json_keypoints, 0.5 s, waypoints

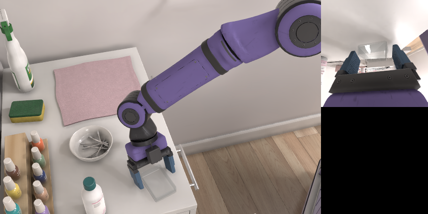R 539 -737 25, 23 39 -89, -87 50 0, 84. Camera 1003 -465 838, -61 -33 -72, -49 87 1
{"arm": {"points": [511.4, -784.4, 132.2, 583.9, -762.9, 25.4, 493.6, -711.1, 25.3]}}

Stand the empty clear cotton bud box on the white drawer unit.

{"arm": {"points": [512.4, -783.6, 144.5, 584.7, -762.3, 37.6, 494.4, -710.4, 37.6]}}
